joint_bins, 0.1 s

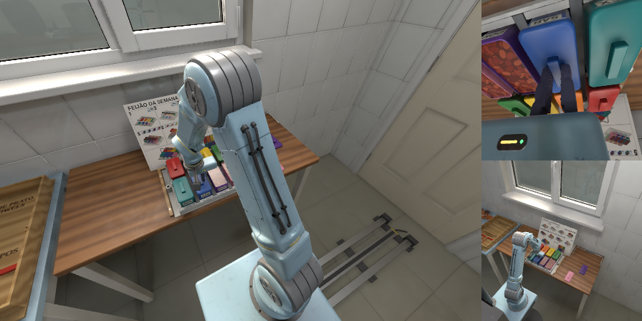R joints -11 27 1 120 -11 38 4, 484 87 86, 2 0 -100, 1 100 0, 13. Torso joints 472. Base. Camera 11 147 660, 61 -32 -72, -46 -89 0

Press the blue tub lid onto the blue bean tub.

128 129 128 128 128 128 128 81 128 128 128 128
